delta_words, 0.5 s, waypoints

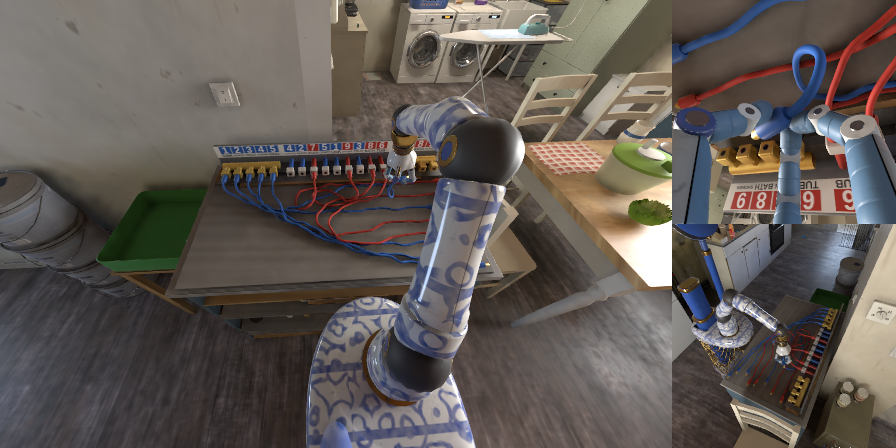R 225 541 610, 18 96 20, -65 -3 76, 10, tips 0 -19 144, 6 9 140, -4 9 139. Base. Head -4 53. Camera 651, 0 80 60, 100 0 0

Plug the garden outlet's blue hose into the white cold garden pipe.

R left 146 up 6 near 34 tipnear 1 ccw 24 tipright 2 open 9t500528483i475481476m520481480 B500500500
